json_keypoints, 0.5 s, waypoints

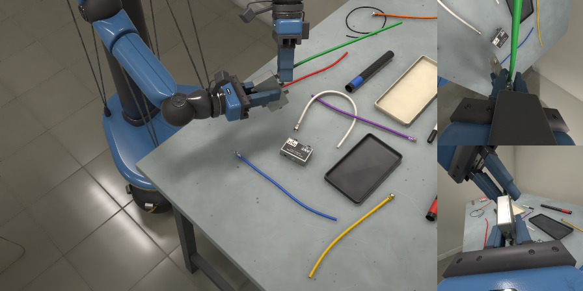R 557 -123 175, 56 82 -7, 83 -56 5, 24. L 573 -104 221, 34 -42 -84, 53 -65 54, 21. Base. Camera 876 -720 932, -35 44 -83, 79 61 -1
{"right": {"points": [489.4, -222.4, 183.7, 538.5, -111.1, 174.3, 574.9, -135.7, 176.2]}, "left": {"points": [531.6, -53.8, 322.1, 584.0, -117.3, 232.3, 561.9, -90.4, 209.9]}, "base": [0.0, 0.0, 0.000]}

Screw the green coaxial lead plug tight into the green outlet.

{"right": {"points": [490.0, -223.0, 183.5, 548.6, -118.1, 174.8, 565.9, -129.8, 175.7]}, "left": {"points": [579.0, -94.8, 339.7, 587.9, -112.4, 219.6, 553.0, -90.2, 220.9]}, "base": [0.0, 0.1, 0.000]}
